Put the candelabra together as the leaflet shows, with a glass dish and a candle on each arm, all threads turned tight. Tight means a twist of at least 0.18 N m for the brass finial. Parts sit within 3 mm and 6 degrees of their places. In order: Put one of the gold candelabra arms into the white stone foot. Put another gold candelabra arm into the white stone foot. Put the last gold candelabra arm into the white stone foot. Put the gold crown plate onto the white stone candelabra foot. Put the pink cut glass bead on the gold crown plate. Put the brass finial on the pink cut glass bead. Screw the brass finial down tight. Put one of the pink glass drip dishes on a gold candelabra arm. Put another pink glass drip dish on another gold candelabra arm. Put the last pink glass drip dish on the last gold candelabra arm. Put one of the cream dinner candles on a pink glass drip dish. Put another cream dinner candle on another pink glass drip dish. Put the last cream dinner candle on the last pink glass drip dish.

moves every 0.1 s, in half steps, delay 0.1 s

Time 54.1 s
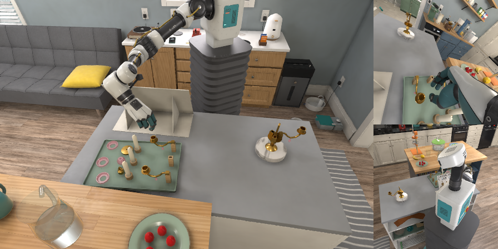C541 R454652421513599504576492436015t515532624i524562626m506562625r490541566l479540559e446603510

R507528510497490511500t500488500
R510536510496488513500
R510542510494490514500
R507542510496492513500
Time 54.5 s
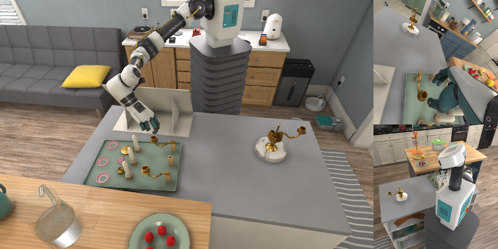C541 R454658422506600502580496440041t515519624i524575626m506575625r490541566l479540559e446606511

R504538507
R503530503500498503500
R503514503
R503502503
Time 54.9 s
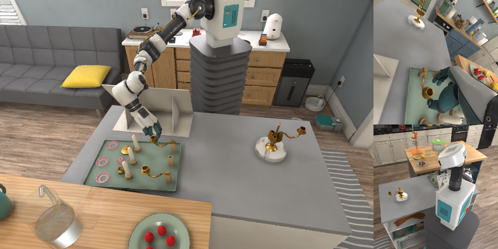C541 R455666422500600501583500444042t515518624i524576626m506576625r490541566l479540559e448610512

hold
hold
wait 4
R501510501
R501522501
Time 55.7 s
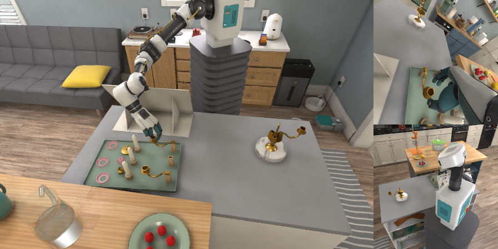C541 R455667422500600501583500444042t515518624i524576626m506576625r490541566l479540559e449611512

R504526501
R501520501499500501500
R501510501
hold
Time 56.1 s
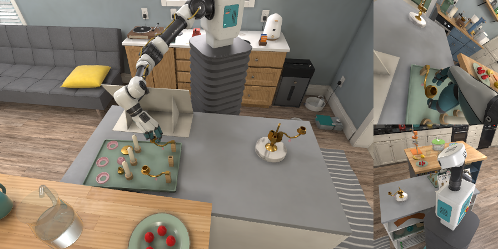C541 R455671422500600501583500444042t515518624i524576626m506576625r490541566l479540559e451613511

hold
hold
Rt500512500i500487500m500488500
hold
Rt500512500i500491500m500488500
